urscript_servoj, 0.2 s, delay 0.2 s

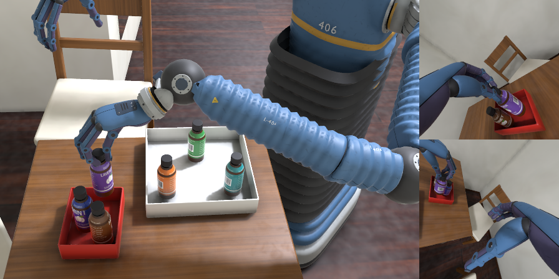R joints 82 53 -43 109 63 -99 41, 739 -348 309, 0 0 -100, 100 0 0, 116, tips 15 -27 139, 23 111 142, 6 111 142, -11 111 137. L joints 85 21 -66 91 44 -60 37, 889 -106 187, 30 -19 -94, -79 50 -35, 20, tips 16 -25 145, 24 -61 143, 6 -60 143, -10 -54 137. Torso joints 233. Camera 1288 455 853, -59 -43 -68, -63 77 6
servoj([1.4399, 0.9269, -0.7447, 1.9082, 1.0929, -1.7356, 0.7164]) # right
rq_move(0) # right
set_thumb([0.015, -0.027, 0.139]) # right
set_index([0.023, 0.111, 0.142]) # right
set_middle([0.006, 0.111, 0.142]) # right
set_ring([-0.011, 0.111, 0.137]) # right
servoj([1.4806, 0.3618, -1.1538, 1.5939, 0.7715, -1.0451, 0.6457]) # left
rq_move(211) # left
set_thumb([0.016, -0.025, 0.145]) # left
set_index([0.024, -0.061, 0.143]) # left
set_middle([0.006, -0.060, 0.143]) # left
set_ring([-0.010, -0.054, 0.137]) # left
set_torso([0.233])

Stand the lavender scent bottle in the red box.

servoj([1.4695, 0.3595, -1.1539, 1.5843, 0.7597, -1.0232, 0.6405]) # left
rq_move(244) # left
set_thumb([0.018, -0.051, 0.143]) # left
set_index([0.021, -0.043, 0.136]) # left
set_middle([0.006, -0.050, 0.138]) # left
